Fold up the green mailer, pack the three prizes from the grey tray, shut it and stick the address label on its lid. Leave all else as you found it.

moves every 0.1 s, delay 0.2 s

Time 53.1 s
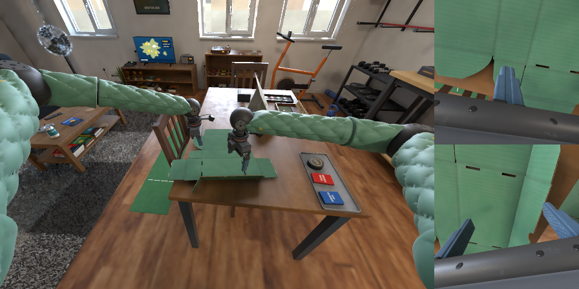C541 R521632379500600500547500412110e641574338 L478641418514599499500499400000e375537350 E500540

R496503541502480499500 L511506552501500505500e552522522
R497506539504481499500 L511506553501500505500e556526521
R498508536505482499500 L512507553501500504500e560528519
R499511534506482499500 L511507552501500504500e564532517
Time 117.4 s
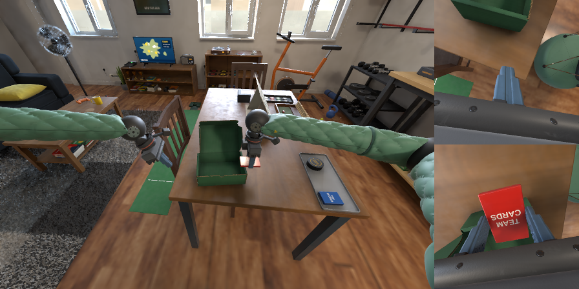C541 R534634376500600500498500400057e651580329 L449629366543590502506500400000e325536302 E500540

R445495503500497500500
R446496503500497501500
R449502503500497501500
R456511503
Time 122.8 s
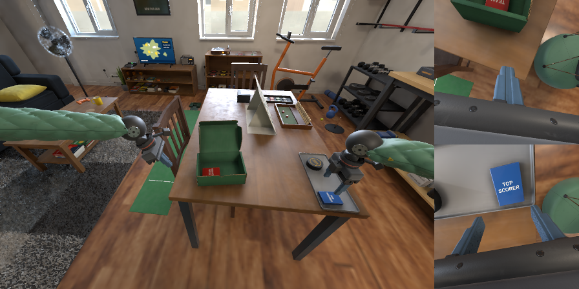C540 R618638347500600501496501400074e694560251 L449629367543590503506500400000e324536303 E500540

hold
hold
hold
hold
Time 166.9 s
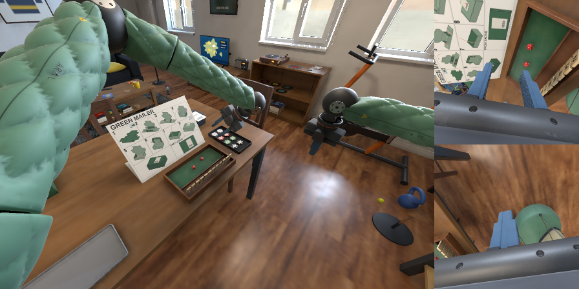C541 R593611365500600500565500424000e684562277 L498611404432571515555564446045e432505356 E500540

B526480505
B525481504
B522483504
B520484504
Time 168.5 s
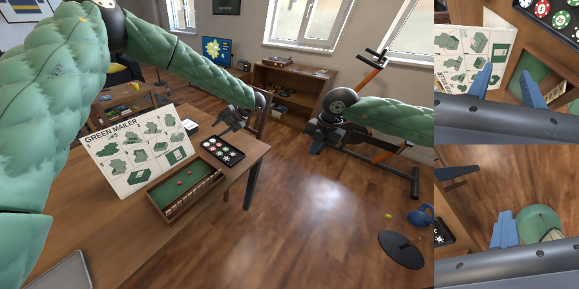C541 R593610365500600500565500424000e685562279 L498610404432571515555564447045e433505357 E500540

L477514532
L471518540e496523508
L473517539e500523508
L474516539e500524508
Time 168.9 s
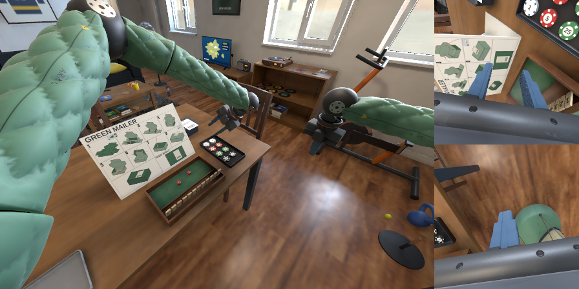C541 R593611365500600500565500424000e685562280 L492615413431571515555564447045e430509359 E500540

L474516538e500526508
L473517539e495536510
L473518539e491543510
L473518539
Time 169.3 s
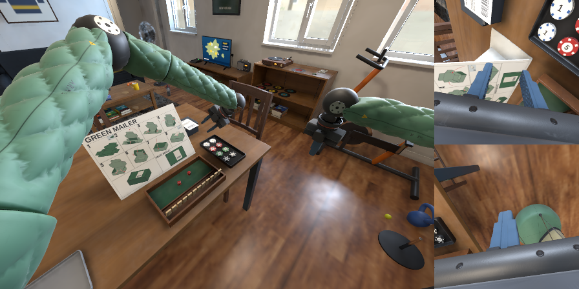C541 R593611365500600500565500424000e685562279 L481623430431571514555564446045e428516361 E500540

L473518540e498542508
L474516539e499545508
L474516536
L484509521
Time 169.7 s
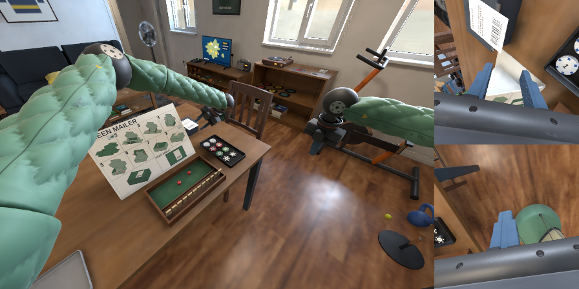C541 R593611365500600500565500424000e685562279 L472630445432571514555564446045e424530364 E500540

L494501507501501501500
hold
hold
hold
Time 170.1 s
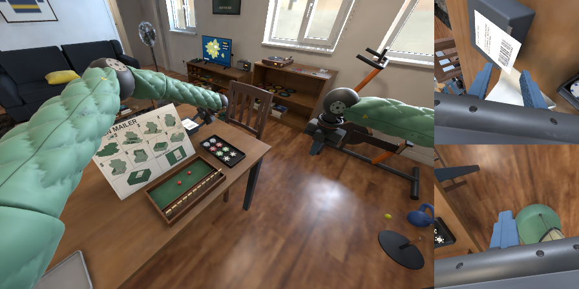C541 R593611364500600500565500424000e686562278 L465635455431571515555564446045e423539364 E500540

hold
hold
L498499500
hold
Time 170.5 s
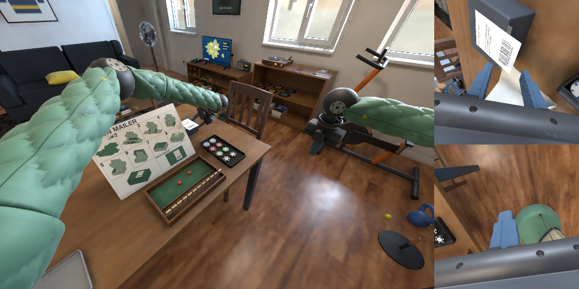C541 R593611365500600500565500424000e685562279 L465635455431571515554565446045e423538365 E500540

hold
hold
L494508503
L488517508
L485518511500500499500e504530503
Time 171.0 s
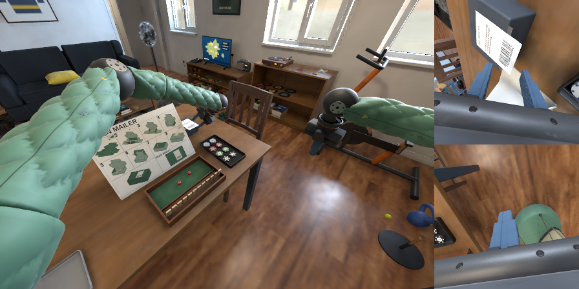C541 R593611365500600500565500424000e685562279 L465635455431571515554565446045e422539365 E500540

L485510512e501531503
L489498508e502521502
L493487504500500500500e504509501
L496482502e507501501
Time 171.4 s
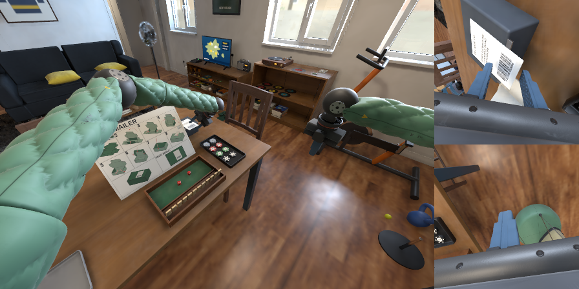C541 R593611365500600500565500424000e685562279 L460641459432571515555564446045e421546365 E500540

L496485502500500500460
L499493499500500500460
L501498497500500500464
L502500496
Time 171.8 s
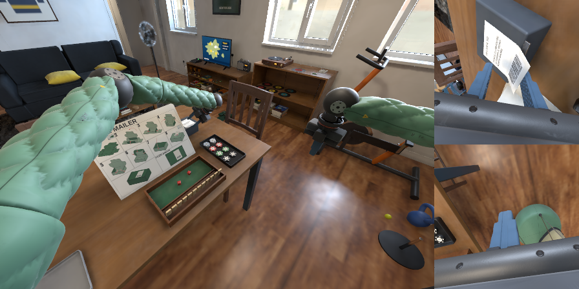C541 R593610365500600500565500424000e686562279 L458636462431571515555564446036e419545365 E500540

L502500496
hold
L500497498
L502488496
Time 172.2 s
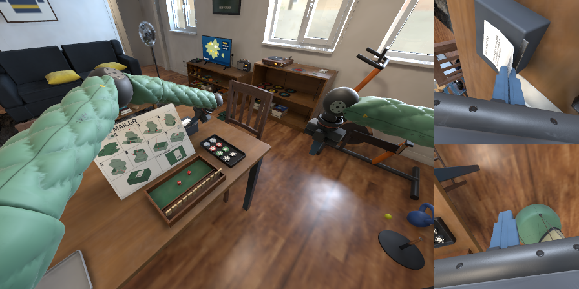C541 R593610365500600500565500424000e686562278 L458636461431571514555564446000e419544365 E500540

L505477493
L506465493e507486500
L502457496
L499454498
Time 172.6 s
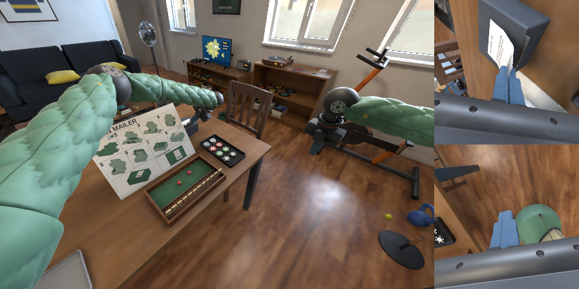C541 R593610365500600500565500424000e686562278 L459634460431571515555564446000e418542364 E500540

L498458498
L499472499
L499490499
hold
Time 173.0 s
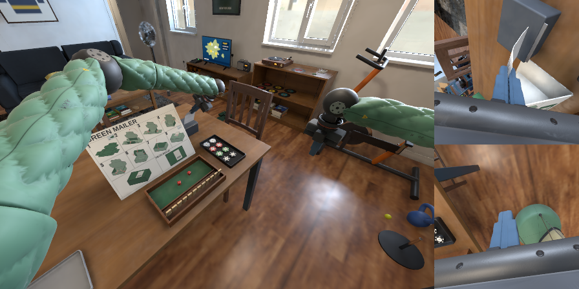C541 R593611365500600500565500424000e685562279 L461614459432571515555564446000e415532363 E500540

hold
hold
hold
hold
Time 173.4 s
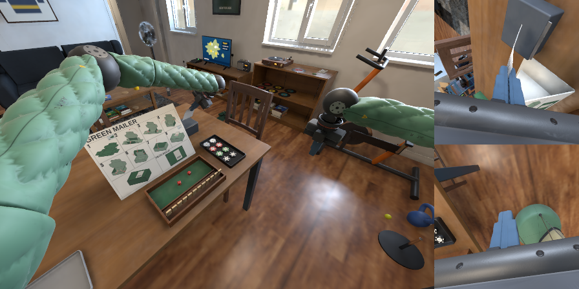C541 R593611365500600500565500424000e686562279 L461612459431571514555564446000e415531363 E500540

L499498498e511504502
L499498498
hold
hold
